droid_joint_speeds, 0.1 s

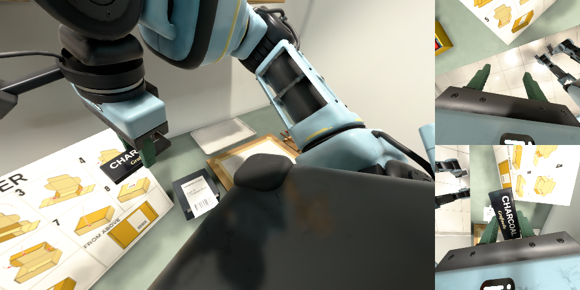R joints 141 35 -77 122 110 -101 -4, 379 -119 303, 20 2 -98, 98 6 21, 39. L joints 153 68 -89 135 113 -100 15, 344 280 283, 21 0 -98, -79 -59 -17, 71. Torso joints 412. Base. Head -51 43. Camera 163 -66 484, 46 -57 -68, -78 -62 0

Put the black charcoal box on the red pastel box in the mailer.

[-0.01, 0.02, 0.00, 0.00, -0.01, 0.00, -0.02, 0.67, -0.01, -0.03, -0.01, -0.01, -0.01, 0.01, 0.01, 0.36, 0.000, 0.005, 0.022, -0.02, 0.00, 0.00]
